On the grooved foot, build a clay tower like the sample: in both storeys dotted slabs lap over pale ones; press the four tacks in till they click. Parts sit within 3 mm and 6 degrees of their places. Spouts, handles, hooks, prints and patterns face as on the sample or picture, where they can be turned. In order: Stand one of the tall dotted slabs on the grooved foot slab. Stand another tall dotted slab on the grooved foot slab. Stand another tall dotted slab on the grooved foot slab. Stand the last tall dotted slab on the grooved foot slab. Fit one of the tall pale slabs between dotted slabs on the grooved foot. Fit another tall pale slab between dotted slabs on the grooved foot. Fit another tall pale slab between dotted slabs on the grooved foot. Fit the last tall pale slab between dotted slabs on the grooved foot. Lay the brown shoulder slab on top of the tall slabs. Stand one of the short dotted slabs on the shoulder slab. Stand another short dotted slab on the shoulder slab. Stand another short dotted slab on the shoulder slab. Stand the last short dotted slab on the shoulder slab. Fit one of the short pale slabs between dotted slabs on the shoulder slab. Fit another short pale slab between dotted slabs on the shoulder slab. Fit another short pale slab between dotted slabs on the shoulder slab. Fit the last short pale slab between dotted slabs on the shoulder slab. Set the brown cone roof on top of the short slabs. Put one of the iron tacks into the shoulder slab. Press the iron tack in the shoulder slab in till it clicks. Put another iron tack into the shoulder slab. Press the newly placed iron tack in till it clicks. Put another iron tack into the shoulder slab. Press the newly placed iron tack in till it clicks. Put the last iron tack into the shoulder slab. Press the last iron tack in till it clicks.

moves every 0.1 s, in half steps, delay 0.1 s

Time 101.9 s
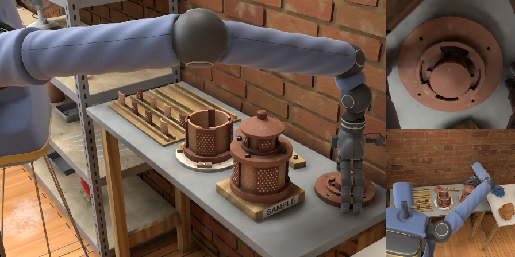C527 R593707556500600500489500401152t500398670i515600672m485601672e494587518

Rt500504503i500494504m500494504
Ri500494503m500493504
Rt500503502i500494503m500493503
Rt500505502i500494502m500493502
Rt500505503m500494502
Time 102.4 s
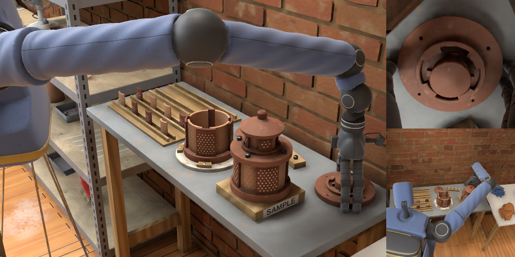C527 R593707556500600499489499401152t500404674i515592677m485591677e494587518

R498498500502500500500m500495501
Rt500503502i500493501m500494501
Rt500505501
Rt500501500i500494500m500497500
Rt500507503i500495502m500494502
R496498502t500525508i500480506m500479506
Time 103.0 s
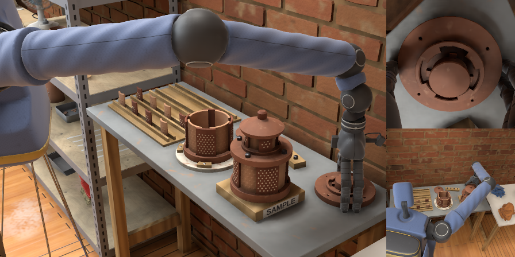C527 R593707555500600500489500401152t500407676i515587677m485588677e494587518

Rt500545509i500465507m500464507
Rt500552508i500459506m500458506
Ri500459505
Rt500551507i500458506m500457506
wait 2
R496488502
R496474502
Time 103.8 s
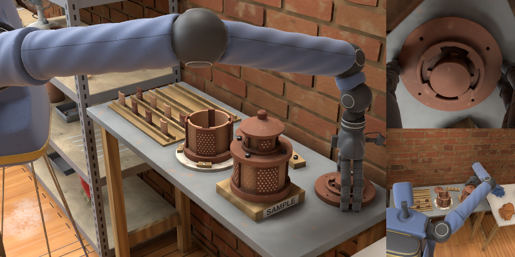C527 R593707555500600500489500401152t500411678i515585678m485586678e494587517

R498458502
R498452502
R496460502
hold
hold
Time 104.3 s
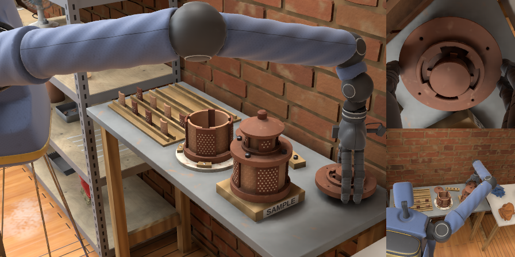C527 R593700556500600500489500401152t500411678i515585678m485586678e493583517

hold
hold
hold
R496488502
hold
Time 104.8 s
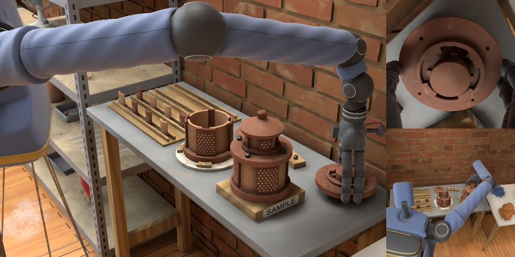C527 R593700556500600500489500401152t500411678i515585678m485586678e493583517

hold
hold
R496464500
R494434503
R492410505
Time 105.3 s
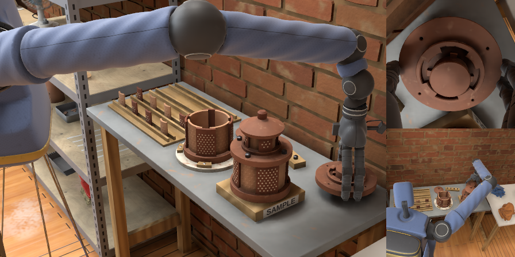C527 R593696556500600500489501401152t500411677i515585678m485586678e493582517

R488404505
R485404508
R481406512
R477406514
R474408517e487456511
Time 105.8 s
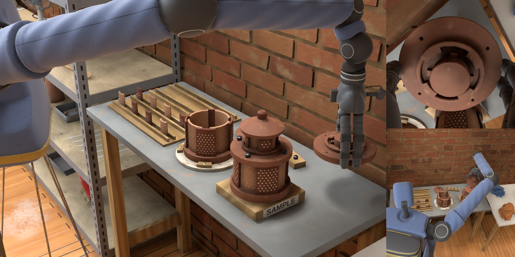C527 R590673558501600501489501401152t500411677i515585678m485586678e488570516

R466408521e481442514
R460410524t500550507e477434516
R454416527e477444508
R449424531e478454502
R443432534e472448505
